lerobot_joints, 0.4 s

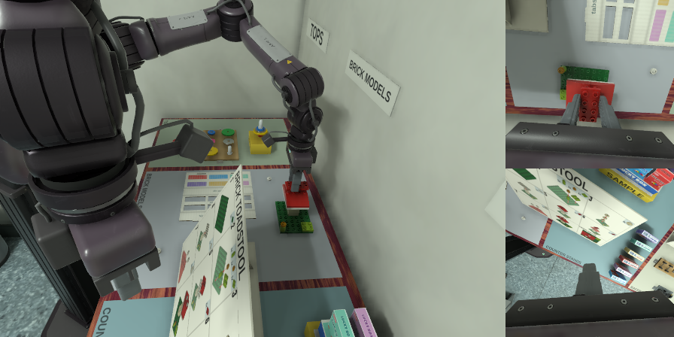R joints 144 25 -134 90 -76 47 76, 515 -199 361, 0 -1 -100, 91 -42 0, 0. L joints 111 48 -128 86 -68 15 -23, 529 335 121, 0 0 -100, -51 86 0, 31. Torso joints 718. Base. Camera 699 -300 642, -34 73 -59, 89 45 4
{"right_j1.pos": 144.0, "right_j2.pos": 25.5, "right_j3.pos": -134.3, "right_j4.pos": 90.0, "right_j5.pos": -76.3, "right_j6.pos": 46.5, "right_j7.pos": 75.6, "right_grip.pos": 0, "left_j1.pos": 110.6, "left_j2.pos": 48.3, "left_j3.pos": -128.1, "left_j4.pos": 86.2, "left_j5.pos": -68.3, "left_j6.pos": 15.0, "left_j7.pos": -23.3, "left_grip.pos": 28, "t1.pos": 717.7, "forward.pos": 0.0, "left.pos": 0.0, "turn_left.pos": 0.0}

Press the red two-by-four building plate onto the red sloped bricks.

{"right_j1.pos": 144.0, "right_j2.pos": 25.5, "right_j3.pos": -134.2, "right_j4.pos": 90.2, "right_j5.pos": -76.3, "right_j6.pos": 46.5, "right_j7.pos": 75.7, "right_grip.pos": 1, "left_j1.pos": 109.7, "left_j2.pos": 48.3, "left_j3.pos": -128.1, "left_j4.pos": 86.1, "left_j5.pos": -67.5, "left_j6.pos": 14.5, "left_j7.pos": -23.6, "left_grip.pos": 0, "t1.pos": 717.8, "forward.pos": -0.2, "left.pos": 0.1, "turn_left.pos": 0.0}
